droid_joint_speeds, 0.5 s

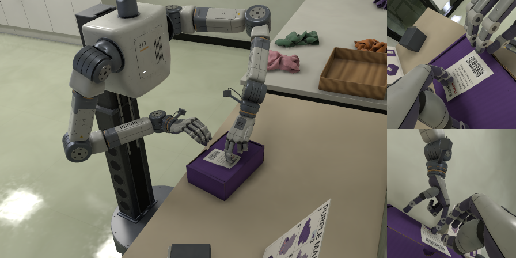R joints -20 15 -54 119 77 61 -92, 370 -48 126, 86 -11 -50, 50 -6 87, 19, tips 15 30 125, 21 63 126, 4 64 126, -13 64 121, -27 66 110. L joints 92 21 -116 92 111 -37 -38, 484 -21 100, 2 10 -99, 9 99 10, 84, tips 15 3 125, 23 -97 125, 6 -97 126, -10 -40 66, -22 -39 60. Torso joints 721. Base. Camera 984 -989 964, -47 67 -57, 84 54 -7

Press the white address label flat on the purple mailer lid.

[0.01, -0.01, 0.01, -0.01, 0.01, 0.00, 0.00, 0.80, 0.000, 0.000, 0.000, 0.000, 0.000, 0.000, 0.000, 0.000, 0.000, 0.000, 0.000, 0.000, 0.000, 0.000, 0.000, 0.00, 0.00, 0.00, 0.00, 0.00, 0.00, 0.00, 0.10, 0.000, 0.000, 0.000, 0.000, 0.000, 0.000, 0.000, 0.000, 0.000, 0.000, 0.000, 0.000, 0.000, 0.000, 0.000, 0.000, 0.000, 0.000, 0.000]
